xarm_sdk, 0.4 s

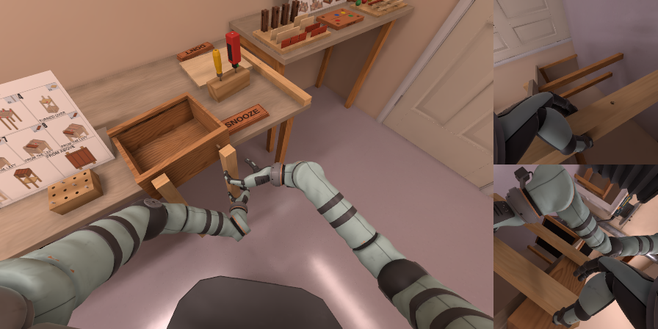R 490 95 784, 64 72 -26, -74 67 1, 64, tips 12 1 105, 18 77 106, 4 78 105. L 525 128 554, 60 66 -46, -73 68 1, 34, tips 13 -14 105, 18 -61 105, 4 -61 106. Base. Head 8 44. Camera 181 11 1282, 54 10 -83, 13 -99 -3
right.set_servo_cartesian([489.6, 94.5, 784.3, 178.8, 75.0, -133.0])
right.set_gripper_position(676)
right.move_thumb(12.4, 0.8, 104.8)
right.move_index(17.9, 77.4, 105.6)
right.move_middle(3.6, 77.6, 105.3)
left.set_servo_cartesian([524.8, 128.2, 553.8, 178.5, 62.6, -134.1])
left.set_gripper_position(355)
left.move_thumb(12.5, -14.4, 104.5)
left.move_index(17.7, -60.5, 105.3)
left.move_middle(3.8, -60.7, 105.6)
base.move(0.0, 0.0, 0.0)
head.move(7.8, 44.4)

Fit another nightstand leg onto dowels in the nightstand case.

right.set_servo_cartesian([493.7, 98.0, 782.3, 179.0, 75.2, -133.0])
right.set_gripper_position(681)
right.move_middle(3.5, 77.8, 104.8)
left.set_servo_cartesian([524.7, 127.8, 554.6, 178.5, 62.7, -134.1])
left.set_gripper_position(198)
left.move_thumb(14.9, -48.2, 92.6)
left.move_index(16.9, -39.1, 98.3)
left.move_middle(3.5, -47.7, 100.7)
base.move(0.0, -0.2, 0.0)
head.move(7.8, 44.3)
